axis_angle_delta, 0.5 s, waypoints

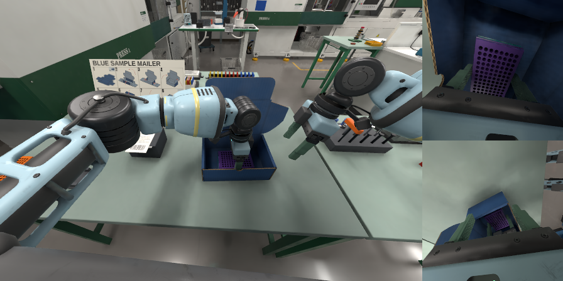R 503 -211 144, -3 25 -97, -99 13 7, 84. L 519 -56 31, 0 -1 -100, 99 12 0, 85. Base. Head 5 46. Camera 194 7 460, 69 6 -72, 9 -100 0

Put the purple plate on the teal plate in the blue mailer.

right position: 0.0 0.0 0.0
left position: 0.0 0.0 -0.1; gripper: 9.8
base: 0.0 0.0 0.0
